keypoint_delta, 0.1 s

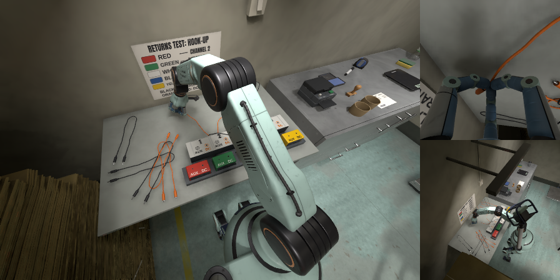R -184 603 574, -25 96 9, -31 0 -95, 1, tips 0 -9 133, 8 6 130, -5 5 132. Base. Camera 1503, 0 85 53, 100 0 0

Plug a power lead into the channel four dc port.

R500499500498501496501500504t500508495i495496496m508493493 B500500500
